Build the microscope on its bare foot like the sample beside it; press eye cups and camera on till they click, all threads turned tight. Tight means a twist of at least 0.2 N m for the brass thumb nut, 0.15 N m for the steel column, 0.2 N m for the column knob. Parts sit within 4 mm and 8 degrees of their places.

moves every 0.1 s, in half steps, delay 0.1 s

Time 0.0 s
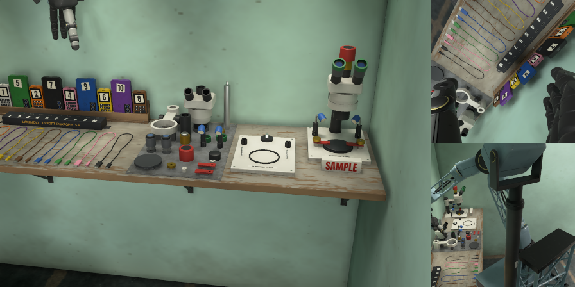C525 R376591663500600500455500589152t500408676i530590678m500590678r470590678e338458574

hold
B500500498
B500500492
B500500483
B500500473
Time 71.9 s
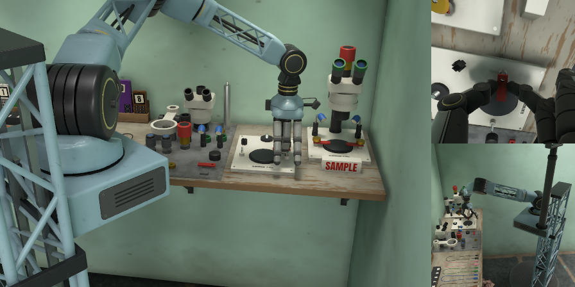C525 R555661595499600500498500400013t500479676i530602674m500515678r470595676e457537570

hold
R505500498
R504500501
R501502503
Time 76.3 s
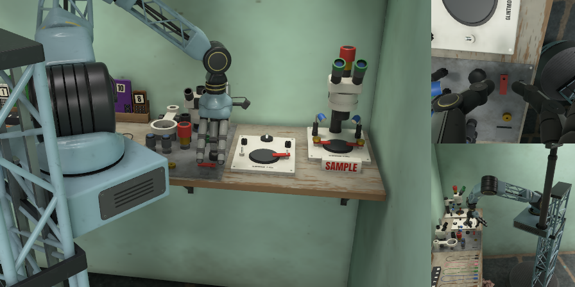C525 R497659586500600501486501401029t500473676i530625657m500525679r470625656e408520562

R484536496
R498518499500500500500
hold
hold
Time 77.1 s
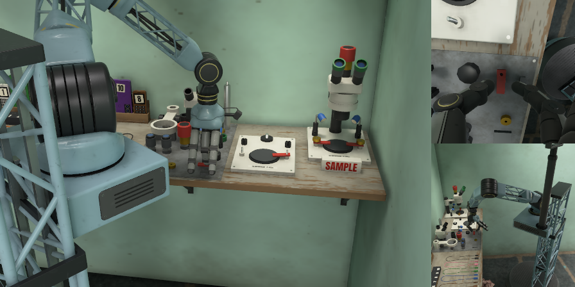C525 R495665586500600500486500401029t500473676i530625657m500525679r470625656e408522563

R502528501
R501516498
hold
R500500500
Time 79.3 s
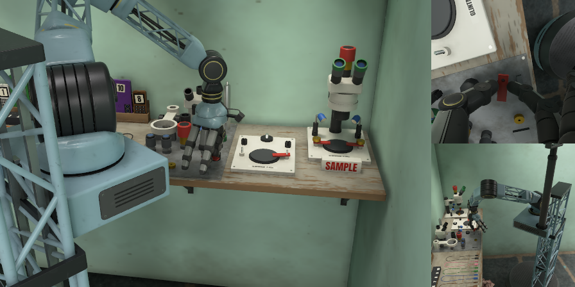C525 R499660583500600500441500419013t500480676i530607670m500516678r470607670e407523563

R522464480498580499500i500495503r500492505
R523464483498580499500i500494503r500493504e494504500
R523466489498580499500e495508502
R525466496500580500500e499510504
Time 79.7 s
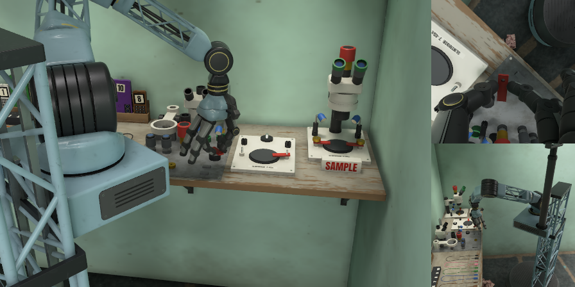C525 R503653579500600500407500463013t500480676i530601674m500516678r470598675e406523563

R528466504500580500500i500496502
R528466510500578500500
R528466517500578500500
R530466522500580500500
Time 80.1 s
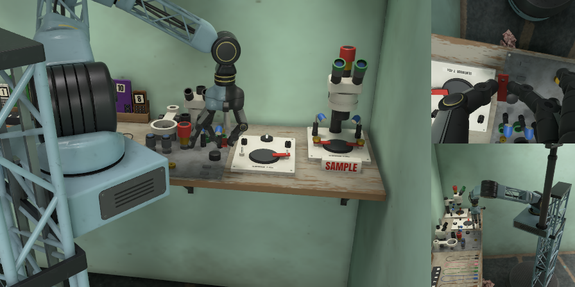C525 R509646580500600500402500517013t500480676i530597676m500516678r470597676e407524564

R532466529500580500500e509524512
R532466535498580499500
R532468541498580499500
R533470548500580500500
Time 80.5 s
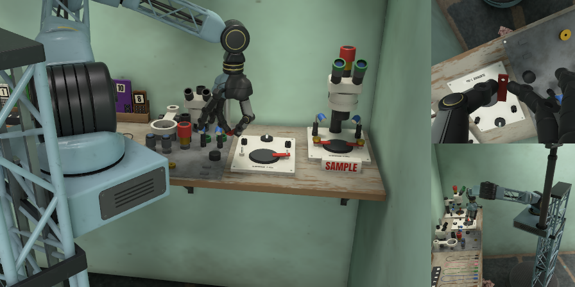C525 R514640585500600500421500562013t500480676i530596676m500516678r470597676e408528565

R535482549502580501500
R535498549500580500500
R531528548500576500500
R527566542500568500500e529572526
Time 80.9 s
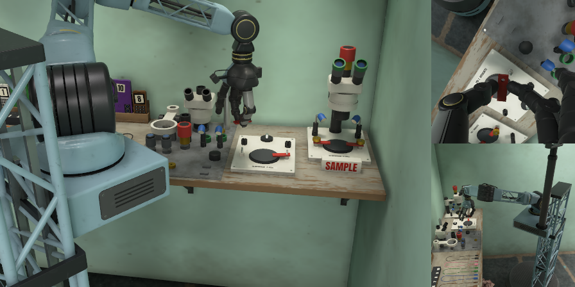C525 R522637596500600499473501596013t500480676i530596676m500516678r470597676e415537570

R521592531502550501500
R513598517503530499500
R504580506503512499500
R501558498
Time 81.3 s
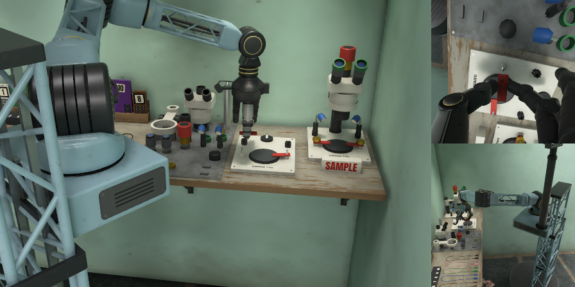C525 R525654602500600499503501600013t500480676i530596676m500516678r470597676e420550573

R500532500
R500514500
hold
hold
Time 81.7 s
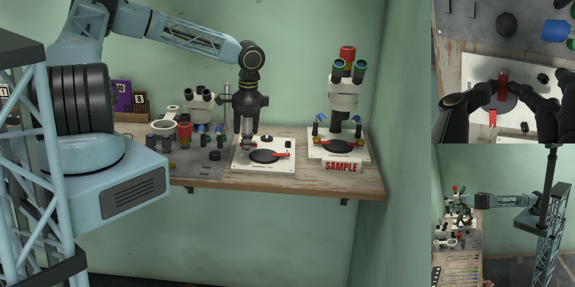C525 R526660602500600500504500600013t500480676i530596676m500516678r470597676e420552574

hold
hold
R498500499501500498500
R496502499500498496500
R497504497
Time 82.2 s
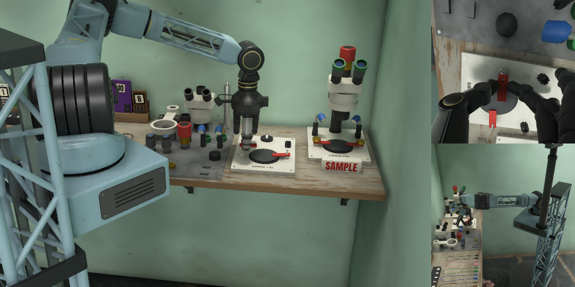C525 R525660602501600500503500600013t500480676i530596676m500516678r470597676e419552574

R501506498
hold
R501504503
R497502501
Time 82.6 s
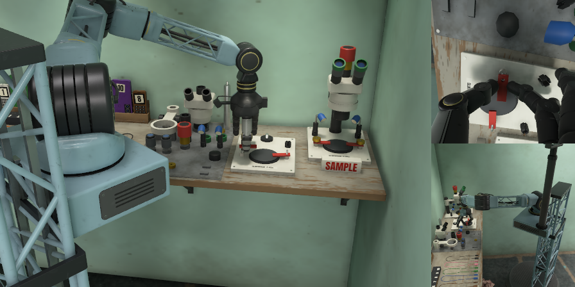C525 R525661602502600500503500600013t500480676i530596676m500516678r470597676e419553574

R496502499
R500502496
R502502494
R503502497
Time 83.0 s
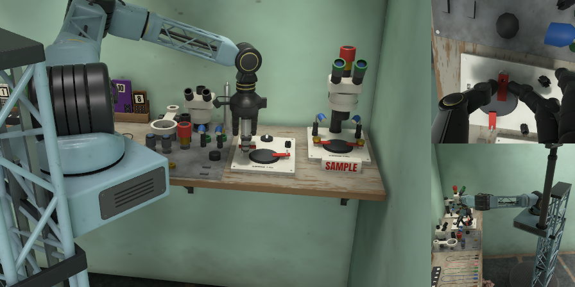C525 R525661601502600500503500600013t500480676i530596676m500517678r470597676e418553574

R504502501
R501502503
R499502502
R497504501
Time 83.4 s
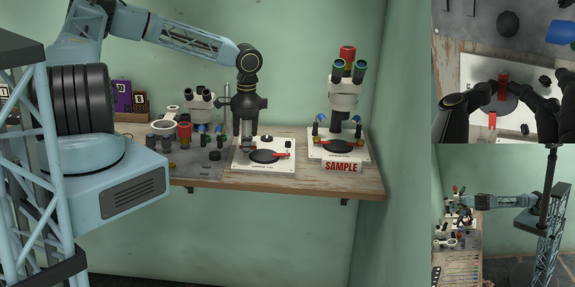C525 R525662602502600500503500600013t500480676i530596676m500517678r470597676e419553574

R498506499
R501510498
R501510498
R500510500
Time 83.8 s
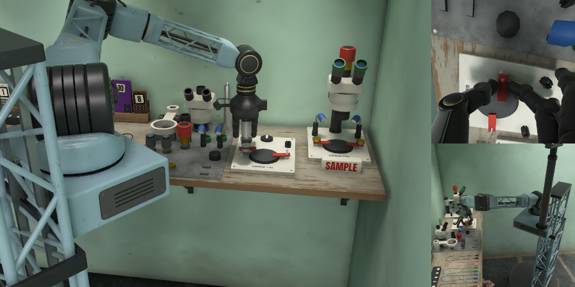C525 R525663602502600500503500600013t500480676i530596676m500517678r470597676e419554574

R500510500
R500510500
R500508500
R500504500
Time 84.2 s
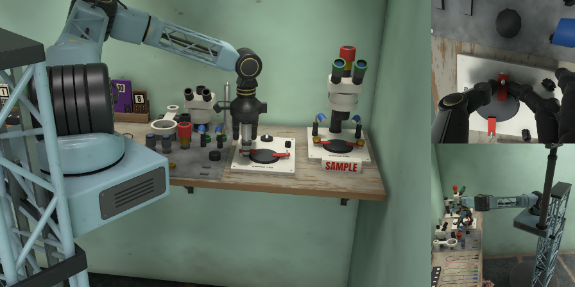C525 R525666602502600500503500600013t500480676i530596676m500517678r470597676e419555574

hold
hold
hold
hold
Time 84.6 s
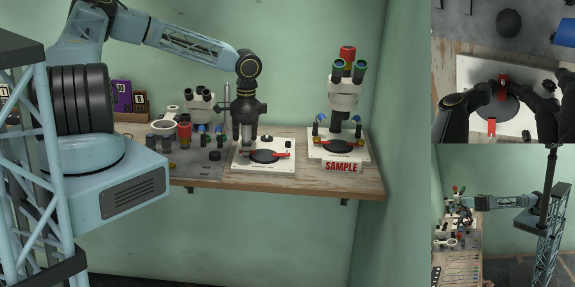C525 R525666602502600500503500600013t500480676i530596676m500517678r470597676e419555574

Rt500503499m500496499
Rt500501500m500499500
Rt500499500m500501500
Rt500499500
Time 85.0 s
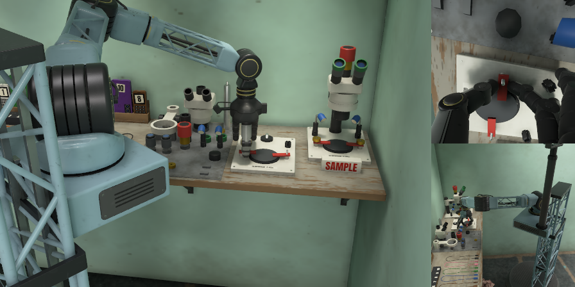C525 R525666602502600500503500600015t500480676i530596676m500518679r470597676e419555574

Rt500499500m500501500
Rt500498500
Rt500494499i500502499m500505499r500502499
Rt500492499i500515492m500508499r500514492
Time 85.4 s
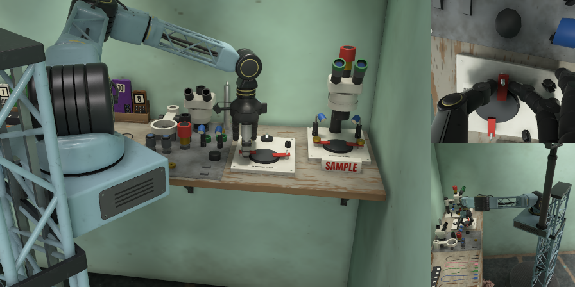C525 R525666602502600500503500600018t500478676i530596676m500519679r470597676e419555574

Rt500492500i500517490m500509500r500520487
Ri500516490r500520486
Rt500497500i500512491r500514489
Ri500512491r500509493
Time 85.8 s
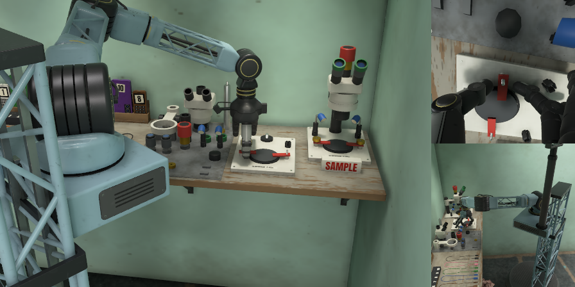C525 R525666602502600500503500600035t500470676i530615665m500528678r470619662e419555574

Ri500509493r500506496
hold
R500492500i500502498e498500499
R500478500e496494499
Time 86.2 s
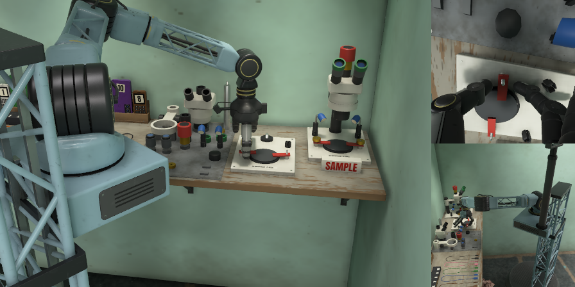C525 R525665602502600500503500600036t500469676i530623659m500528678r470623659e419555574

R496452499500498500500i500503497r500502498e491474495
R492422497500494500500e484452490
R477402494500484500500e466440483
R453398489500470500500r500503497
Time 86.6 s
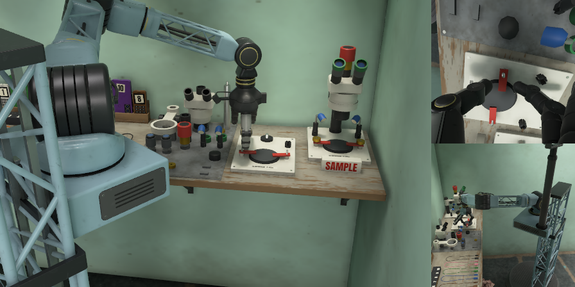C525 R523652601502600500498500600036t500469676i530622659m500528678r470622659e415547572

R422420480499454502500
R398452475499438502500
R385488471497430501500
R381516471497426501500e403470456
